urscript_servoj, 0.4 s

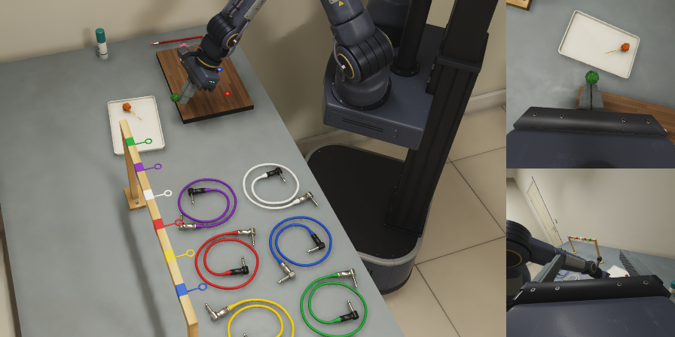R joints -20 19 -3 94 75 64 83, 449 65 1230, 5 100 -7, 99 -6 -16, 110. L joints -37 48 -66 115 55 10 168, 487 358 853, 38 34 -86, 75 -66 8, 1. Torso joints 468. Camera -100 1527 2055, 21 -63 -75, -94 -35 4
servoj([-0.3549, 0.3255, -0.0599, 1.6457, 1.3017, 1.1147, 1.4561]) # right
rq_move(0) # right
servoj([-0.6499, 0.8409, -1.1573, 2.0077, 0.9580, 0.1750, 2.9334]) # left
rq_move(253) # left
set_torso([0.468])

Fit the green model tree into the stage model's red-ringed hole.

servoj([-0.3550, 0.3252, -0.0597, 1.6479, 1.3032, 1.1134, 1.4540]) # right
servoj([-0.9579, 1.1058, -1.1673, 2.1797, 1.4166, -0.1272, 2.8981]) # left
rq_move(255) # left
